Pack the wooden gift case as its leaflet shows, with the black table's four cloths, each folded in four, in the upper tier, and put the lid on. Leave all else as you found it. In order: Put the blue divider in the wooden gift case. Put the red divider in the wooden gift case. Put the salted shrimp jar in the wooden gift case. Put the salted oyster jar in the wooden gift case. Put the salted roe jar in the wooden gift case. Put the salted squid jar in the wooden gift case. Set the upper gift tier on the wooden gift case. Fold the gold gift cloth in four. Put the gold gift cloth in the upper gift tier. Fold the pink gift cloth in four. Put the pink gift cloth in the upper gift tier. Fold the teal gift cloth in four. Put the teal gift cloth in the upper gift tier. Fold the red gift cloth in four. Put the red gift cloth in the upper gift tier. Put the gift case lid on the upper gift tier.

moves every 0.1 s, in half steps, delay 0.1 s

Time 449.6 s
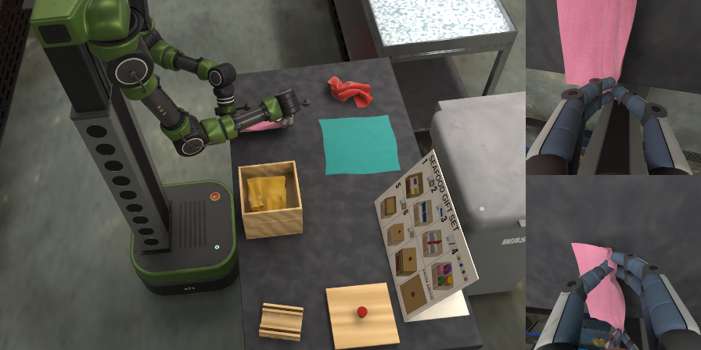C555 R494880572499599516510516402000t500493646i512505647m488506648e418820510 L442879566498599516510516402000t500506645i512494647m488495647e368820621

R505530446510500502500 L504530448510500502500
R504528448511500500500 L504528448511500500500
R505524453511500500500 L503524452511500500500
R503520463508500501500 L501518462508500501500
R501512473506500500500 L501512473
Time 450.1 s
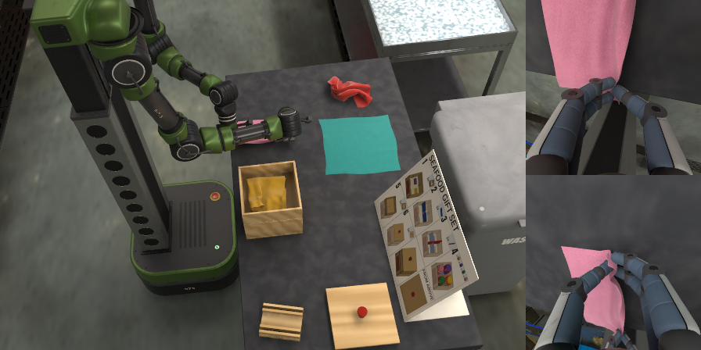C555 R494886561498597524510524403000t500493646i512505647m488506648e416820506 L443886556498597524510524404000t500506645i512494647m488495647e377822617

L501506485502500501500
R498502493
hold
hold
hold
hold
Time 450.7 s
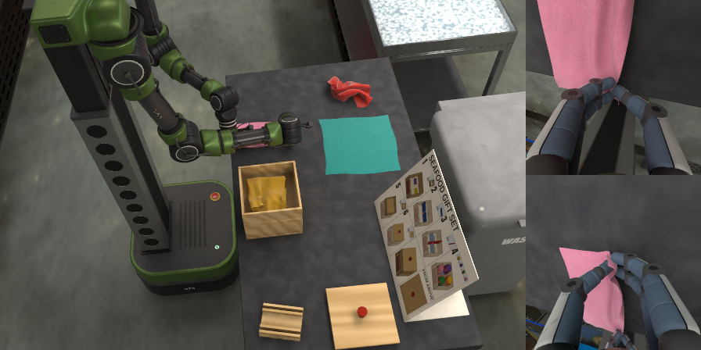C555 R495887558498597526510526404000t500493646i512505647m488506648e416820505 L444887553497597526510526404000t500506645i512494647m488495647e380822615

hold
R499498502
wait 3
Ri500492497
Rt500506496i500497497m500495496 Lt500496497i500503497m500503498
Rt500497498i500505499m500504498 Lt500505499i500495499m500495499
Rt500490499i500511499m500510499 Lt500511500i500490499m500489500
Rt500488500i500512500m500511500 Lt500512501i500489500m500488500
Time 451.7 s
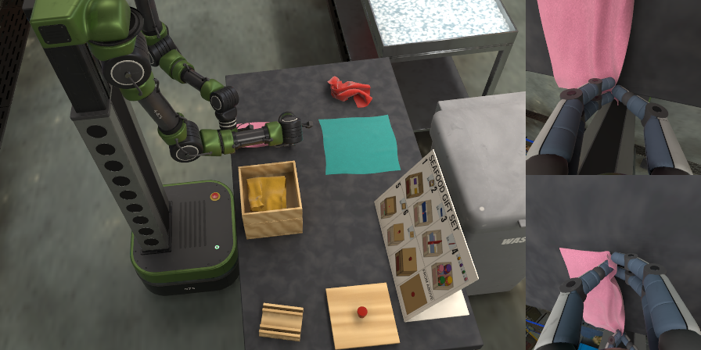C555 R495887559498597526510526404000t500493646i512506647m488506647e416820505 L444887553497597526510526404000t500507645i512494647m488494646e380822615

Ri500508501 Lt500508501m500492501
Rt500496500m500504500
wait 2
L498498499
R497496501 L500496500
R500490500497500501500 L500490500496500499500
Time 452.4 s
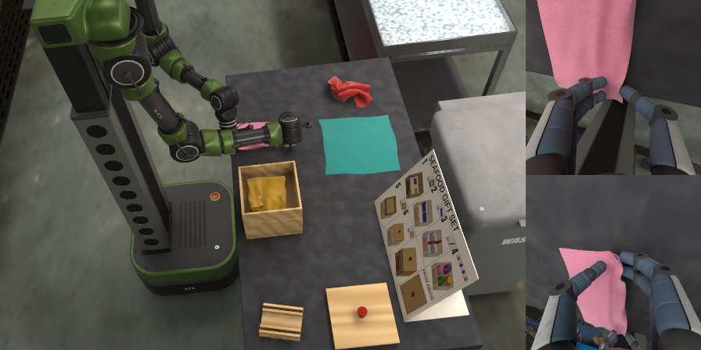C555 R495887559498597526510526404019t500481645i512517647m488517646e416820505 L444887553497597526510526404018t500518645i512483646m488483647e380822615

R500482500494500500500 L501482503490500498500
R501466496489502500500 L504472508482500498500
R502448490485502499500 L507466515476500495500
R504428478484506498500 L512474530472500496500
R509416465484508498500 L515488542472500496500
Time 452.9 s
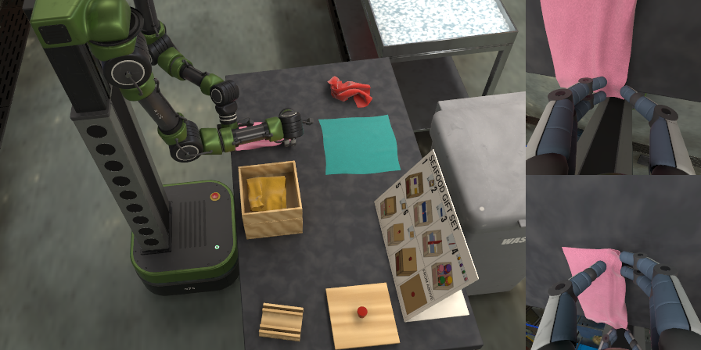C555 R495882558498598521509521403019t500481645i512517647m488517646e416820506 L445883554498599517510517402018t500518645i512483646m488483647e377822617

R513406454484512498500 L514508543475500497500
R516400444483512500500 L512522536482500496500
R518398440483514500500 L509532522
R518398439485514501500 L504534512496500499500
R517404436485516499500 L503528503
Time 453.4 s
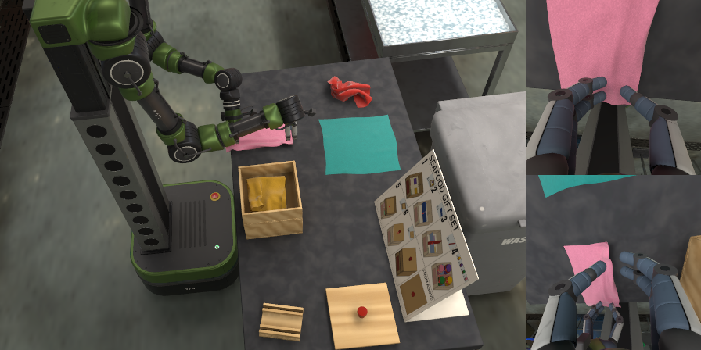C555 R498863548500600509502509400019t500481645i512517647m488517646e416821505 L448884561500600501510501401018t500518645i512483646m488483647e370821618

R517412430487516500500 L500520500
R517432419489518500500 L500512496
R520452405493520502500 L499506491
R522470395496522500500 L502500484
R523482387497524501500 L502498477
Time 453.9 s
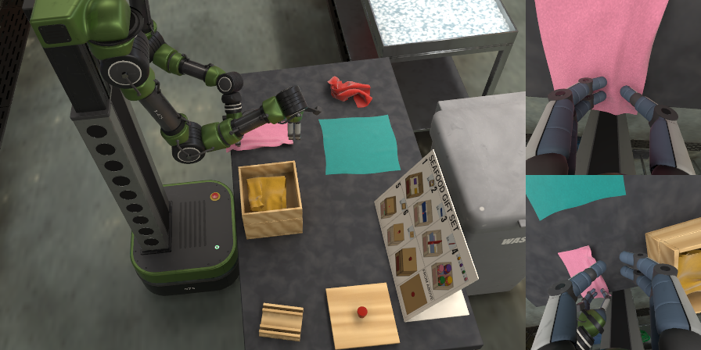C555 R501847534500600501491501400019t500481645i512517647m488517646e419820503 L448889561500600500510500401018t500518645i512483646m488483647e370821618

R522488382500524500500 L503500475
R522490382500524500500 L500498477
R522490382500524500500 L500492483
R522490382498524499500 L498484489i500501500
R520490382498524499500 L495470496
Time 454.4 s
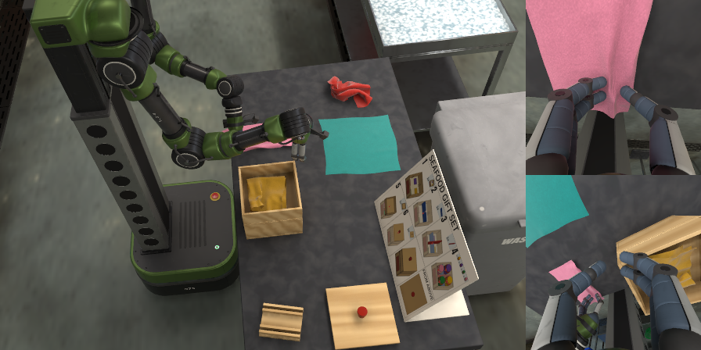C555 R506843510500600501474501404019t500481645i512517647m488517646e422819497 L449889557500600500510500401018t500518645i512482646m488483647e373822617

R518494383497524501500 L492458499
R514496381497524501500 L491458501
R511496383498524499500 L494466500
R506500381498522499500 L496480500
R506500381498522499500
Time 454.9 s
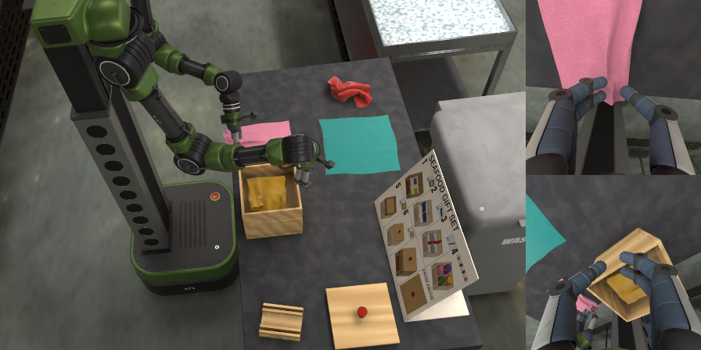C555 R510842484499600501457500410019t500481645i512517647m488517646e426817490 L448882556500600500510500401018t500518645i512483646m488483647e372821618

R504500380498522499500
R504500380498524499500
R503500382498524499500
R503500382500524500500
R505500382500524500500
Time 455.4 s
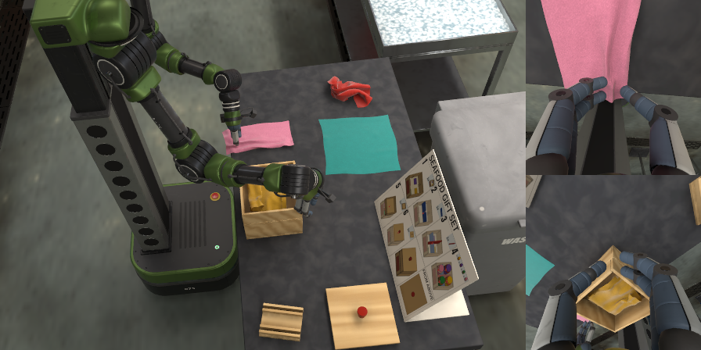C555 R511843455500600501441500420019t500481645i512517647m488517646e429815481 L448880556500600500510500401018t500518645i512483646m488483647e372821618

R505500382498524499500
R504500386498522499500
R503500394498520499500
R501498417498516499500
R500498442498512499500
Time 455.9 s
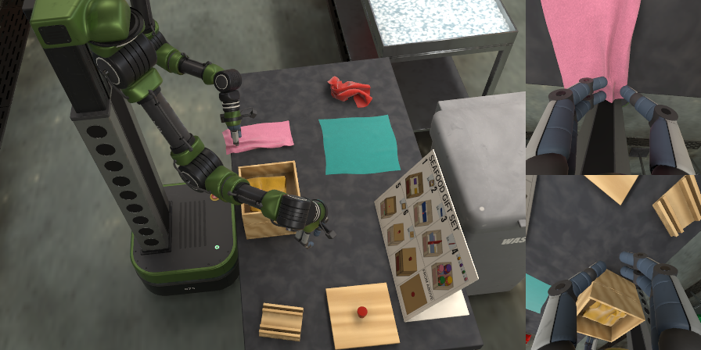C555 R511843433500600501429500430019t500481645i512517647m488517646e434810470 L448880556500600500510500401018t500518645i512483646m488483647e372821618

R500498470
hold
hold
hold
hold
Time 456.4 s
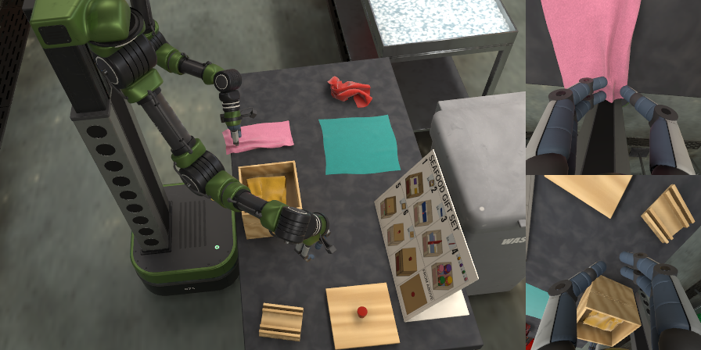C555 R512843423500600500424500435019t500481645i512517647m488517646e435807466 L448880556500600500510500401018t500518645i512483646m488483647e372821618

hold
R497498503
R496496505
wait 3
R497498501
hold
L497498503500502500500
L494498504502506501500
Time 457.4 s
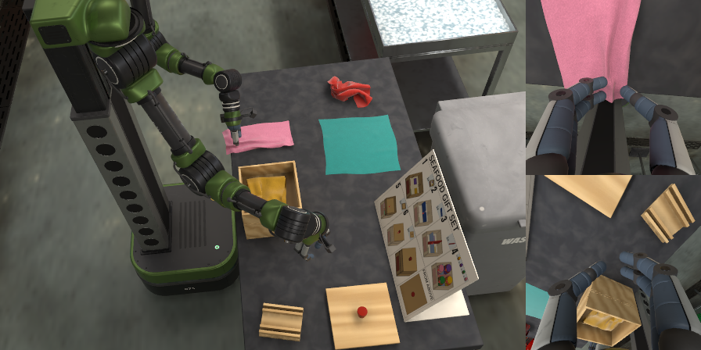C555 R512843423500600500424500435019t500481645i512517647m488517646e435808466 L448880556500600500510500401018t500518645i512483646m488483647e372821618

L488498504506514500500
L482496504511522500500
L478496502515528499500
L475494504517532500500
L475494504519534501500
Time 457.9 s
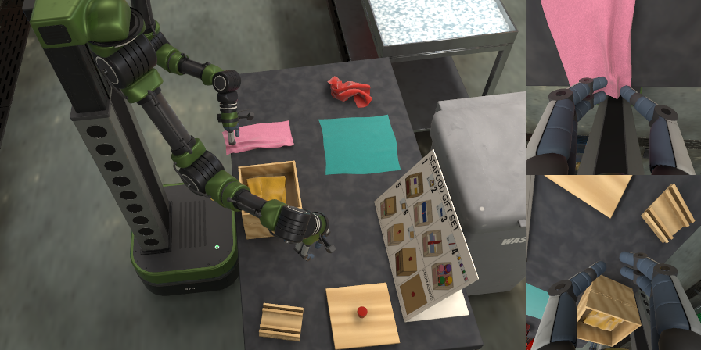C555 R512843423500600500424500435019t500481645i512517647m488517646e435808466 L445880556501600507497507400018t500518645i512483646m488483647e373821618

L473494505520536499500
L473494505518536498500
L471494504518536496500
L471494504518536496500
L471496504519536494500
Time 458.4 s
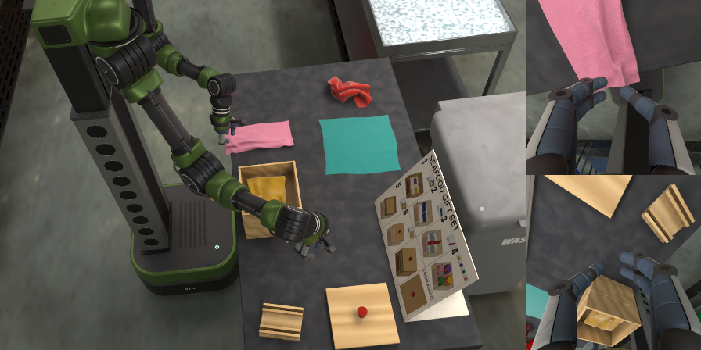C555 R512843423500600500424500435019t500481645i512517647m488517646e435808466 L440879557507598520472521406018t500518645i512483646m488483647e375822619

L473496505517536494500
L475500506515538493500
L476504506515538493500
L477508504515536493500
L479510505514536490500
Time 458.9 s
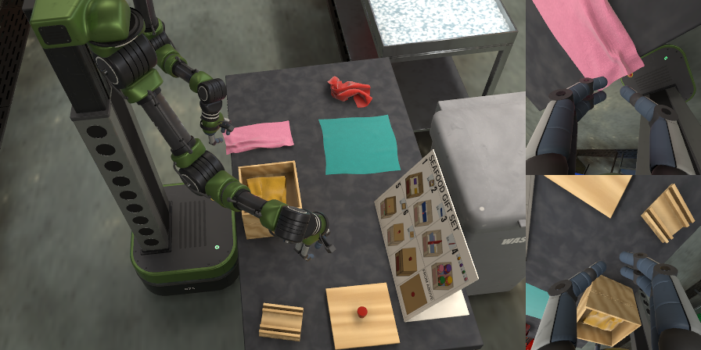C555 R512843423500600500424500435019t500481645i512517647m488517646e435808466 L435879559519594528449534421018t500518645i512483646m488483647e375822621

L480512503515536488500
L481512506513536488500
L479512505513536488500
L479512505511536487500
L479512505511538487500
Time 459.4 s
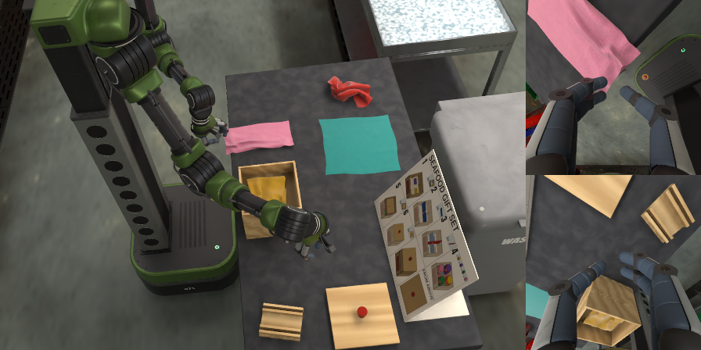C555 R512843423500600500424500435019t500481645i512517647m488517646e435808466 L432881559533589531435545439018t500518645i512483646m488483647e376821624

L481512506511536487500
L480512508509536486500
L480514508510536484500
L481514506508538484500
L483518506508538484500
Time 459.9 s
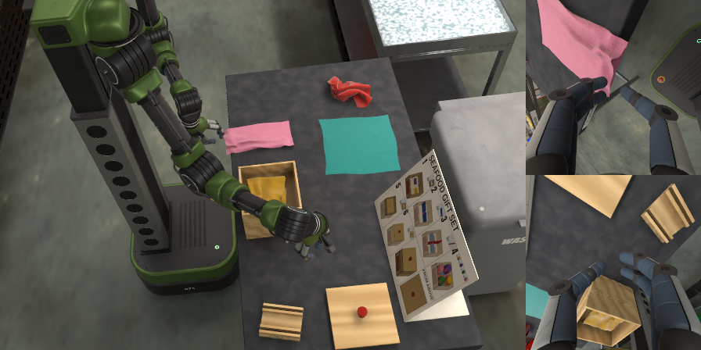C555 R512843423500600500424500435019t500481645i512517647m488517646e435808466 L428884560552582525427558464018t500518645i512483646m488483647e376820630

L486524508506536483500
L495534509504536482500
L503544510504534484500
L505544508503530486500
L505536508502522490500
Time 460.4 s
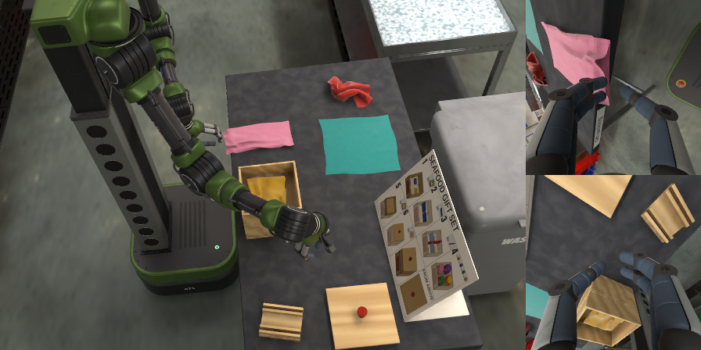C555 R512843423500600500424500435019t500481645i512517647m488517646e435808466 L427890561567574513428568486018t500518645i512483646m488483647e377818636

L502524505500514494500
hold
hold
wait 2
Lt500491500i500486501m500487500
Li500480503m500480503
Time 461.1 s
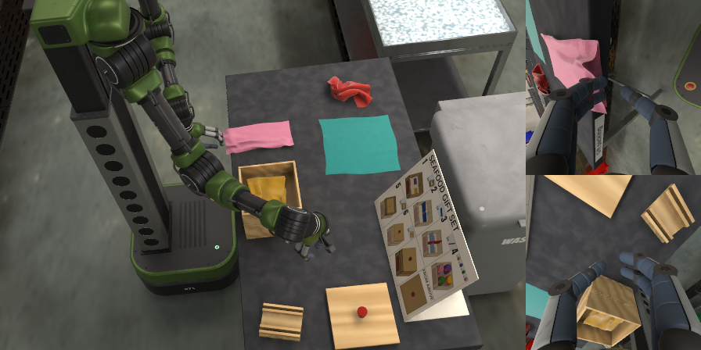C555 R512843423500600500424500435019t500481645i512517647m488517646e435808466 L428894562570571508429570493018t500518645i512483646m488483647e377818638

Li500480503m500480503
Li500479501m500479501
Li500479500m500479500
Li500479498m500479498
Li500481497m500480497
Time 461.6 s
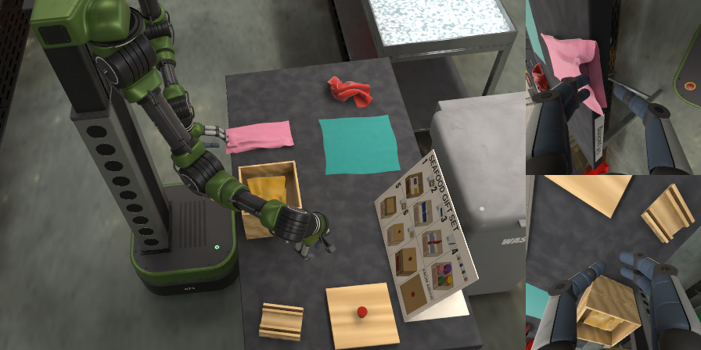C555 R512843423500600500424500435019t500481645i512517647m488517646e435808466 L428894562570571508429570493038t500510645i512455649m488455650e377818638

Li500486497
hold
hold
Li500499500
hold
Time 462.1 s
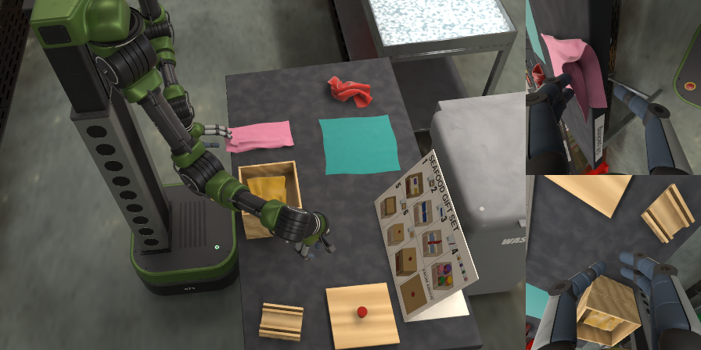C555 R512843423500600500424500435019t500481645i512517647m488517646e435808466 L428894562570571508429570493057t500509645i512435646m488435647e377818638

hold
hold
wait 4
L499500502
L506502502
L512506502
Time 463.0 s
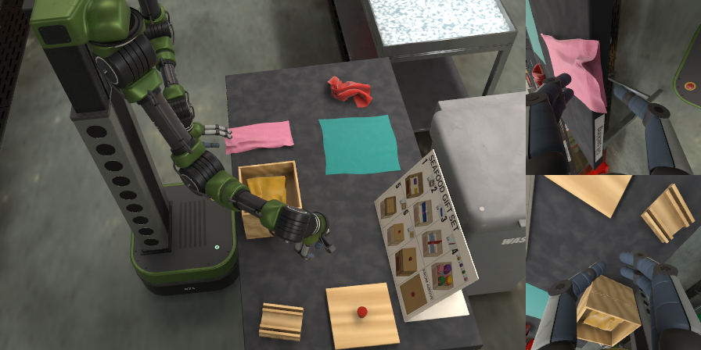C555 R512843423500600500424500435019t500481645i512517647m488517646e435808466 L428894562570571508429570493057t500509645i512434646m488435647e377818638

L522510504499500497500
L528512506
L532510505
L532504505
L528496506
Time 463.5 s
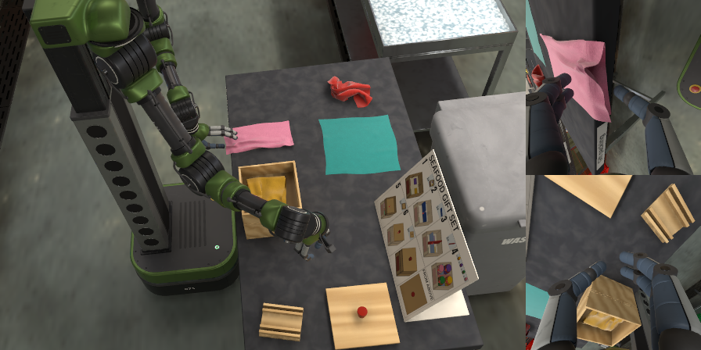C555 R512843423500600500424500435019t500481645i512517647m488517646e435808466 L433896562571570507430571492057t500509645i512434646m488435647e375818636

L521488506
L514478503
L506470502500500500500
L502468501499500502500
L501468503500500504500
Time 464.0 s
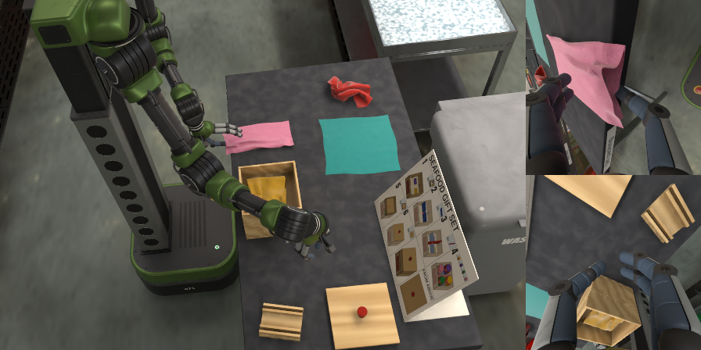C555 R512843423500600500424500435019t500481645i512517647m488517646e435808466 L438893563570571507430571492057t500509645i512434646m488435647e373819634

L506472502498500510500
L509476503499500515500
L514482503498500518500
L518490504498500518500
L516494502498500516500
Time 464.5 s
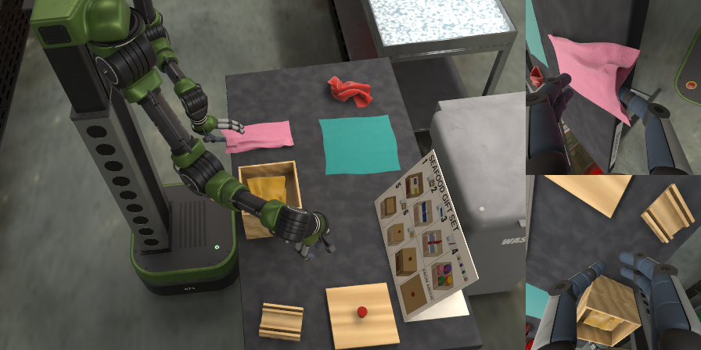C555 R512843423500600500424500435019t500481645i512517647m488517646e435808466 L439888563565576506424565492057t500509645i512435646m488435647e371819633

L514496503497500514500
hold
L503498503
hold
hold
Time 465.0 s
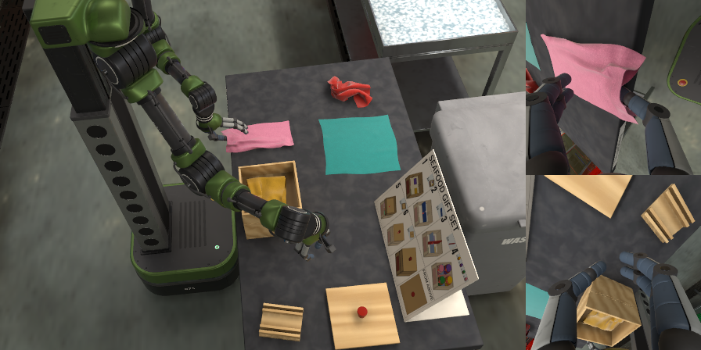C555 R512843423500600500424500435019t500481645i512517647m488517646e435808466 L442888563557582505419558491057t500509645i512435646m488435647e370820629

hold
L499500502501500503500
L502500501500500506500
L506500502500500513500
L508500503498500516500
L509500503499500521500
L510500502499500521500
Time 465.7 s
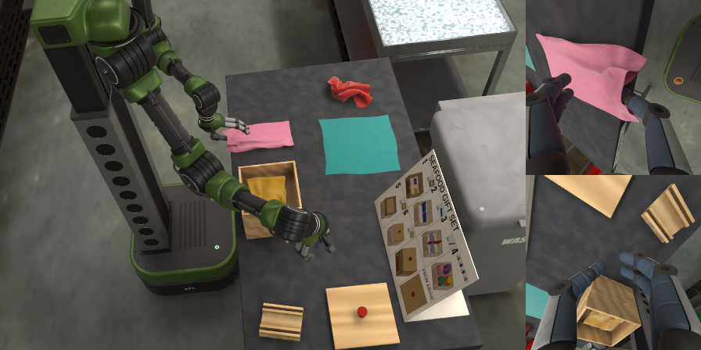C555 R512843423500600500424500435019t500481645i512517647m488517646e435808466 L443888563554584505416554491057t500509645i512435646m488435647e371820626

L508498501498500516500
L504500501500498513500
L501498503
hold
hold
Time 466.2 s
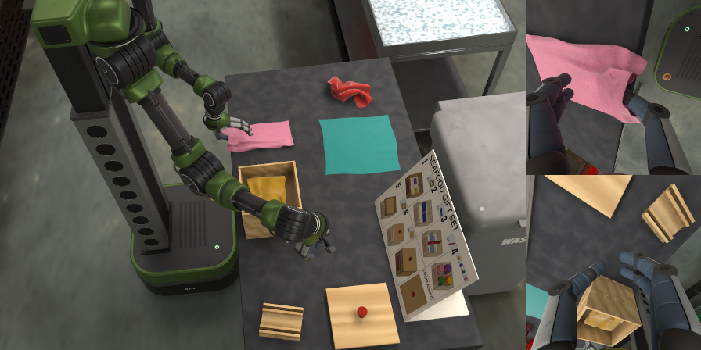C555 R512843423500600500424500435019t500481645i512517647m488517646e435808466 L444888563542591505410542491057t500509645i512435646m488435647e374821621

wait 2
Li500509500m500508500
Li500521503m500521503
Li500521503m500521503
Li500519501m500520501
Li500518500m500519500
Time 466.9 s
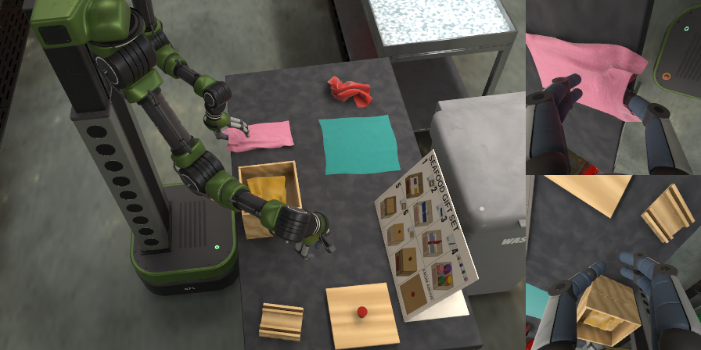C555 R512843423500600500424500435019t500481645i512517647m488517646e435808466 L444888563542591505410542491041t500509645i512451649m488451649e374821621

Li500517500m500517500
Li500514500m500515500
Li500514500m500514499
Li500514499m500514499
Li500514498m500514498
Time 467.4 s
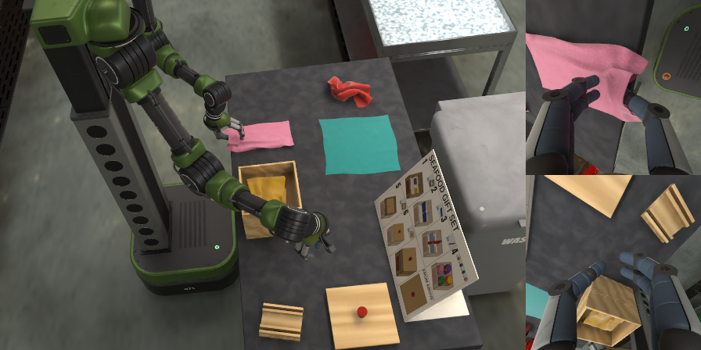C555 R512843423500600500424500435019t500481645i512517647m488517646e435808466 L444888563542591505410542491017t500509645i512474649m488475649e374821621

Li500514498m500513498
hold
hold
hold
hold
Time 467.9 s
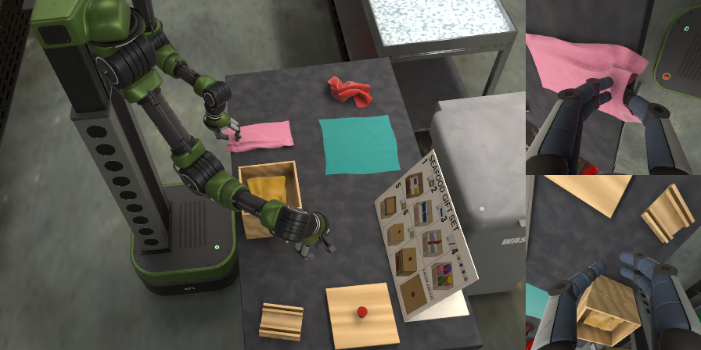C555 R512843423500600500424500435019t500481645i512517647m488517646e435808466 L444888563542591505410542491001t500509645i512491647m488492647e374821621

Lt500495500i500505500m500505500
hold
Lt500495500i500506500m500505500
Lt500494499i500507499m500506499
Lt500494497i500506497m500505498
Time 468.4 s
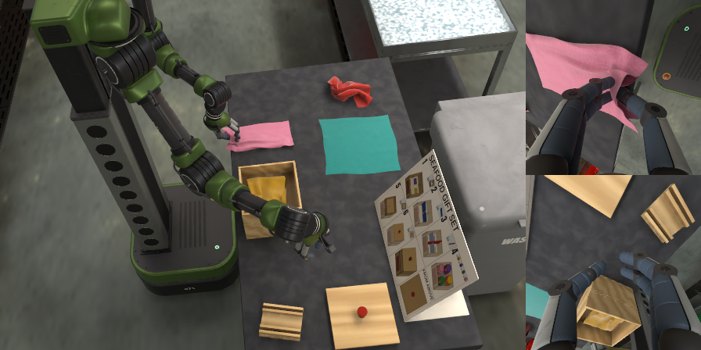C555 R512843423500600500424500435019t500481645i512517647m488517646e435808466 L444888563542591505410542491000t500508647i512493648m488494647e374821621

Lt500489495i500510495m500508496
Lt500485493i500513494m500511495
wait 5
L500496500497496501500
L502492501497492501500
L505486498495482502500
L507480498494476504500
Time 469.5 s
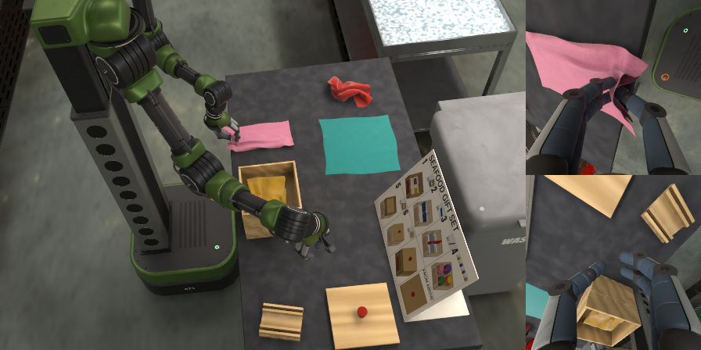C555 R512843423500600500424500435019t500481645i512517647m488517646e435808466 L445887563541591506410541488000t500507646i512494648m488495647e374821621

L508474496492468505500
L510470495490464505500
L510468495490462505500
L510468495488462504500
L510468497488462504500
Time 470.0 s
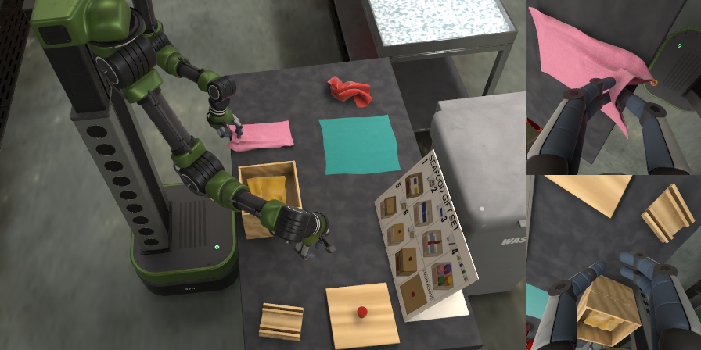C555 R512843423500600500424500435019t500481645i512517647m488517646e435808466 L447882562536593509414537463000t500507646i512494648m488495647e375822619

L510470497488464504500
L512468496488464504500
L515466495488464504500
L521458489488464504500
L527450484490464505500
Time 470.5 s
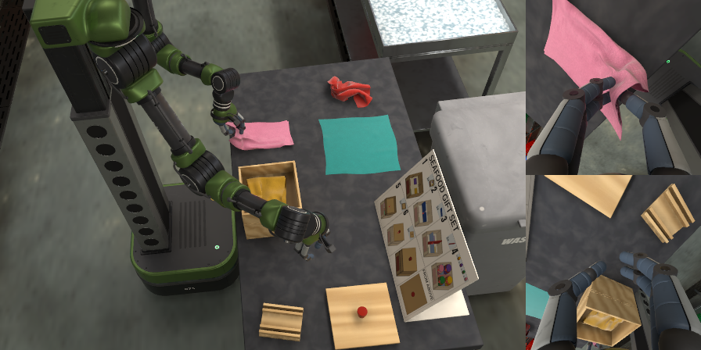C555 R512843423500600500424500435019t500481645i512517647m488517646e435808466 L450875561530595510427529439000t500507646i512494648m488496647e376822617

L535442481489464507500
L538438478489464507500
L540434478486464508500
L541434477487464506500
L541434477487466506500
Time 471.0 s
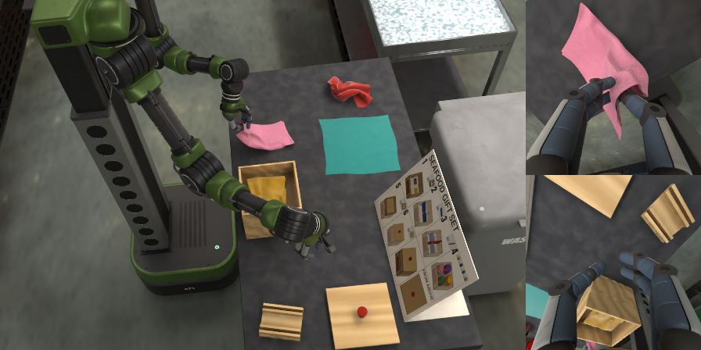C555 R512843423500600500424500435019t500481645i512517647m488517646e435808466 L457862556522597509445520419000t500507646i512494648m488496647e382823612

L541434477487466506500
L541434477485466505500
L541432475486466503500
L540432472489468502500
L540430468491470501500
